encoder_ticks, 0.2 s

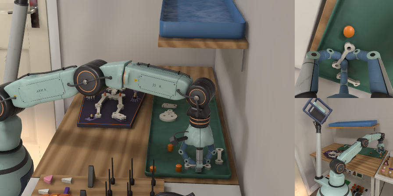R joints 19 50 33 5 84 -110, 654 -210 3, 1 0 -100, -3 100 0, 12, tips 0 -15 132, 11 7 132, -12 7 132. Torso joints 28. Base. Camera 559 -1441 745, -5 92 -38, 100 5 1
2263,2617,2419,2100,3000,793,12,0,-15,132,11,7,132,-12,7,132,28,0,0,2048

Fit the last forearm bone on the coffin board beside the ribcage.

2264,2618,2403,2100,3017,793,10,0,-14,132,11,6,131,-12,6,131,28,0,0,2048
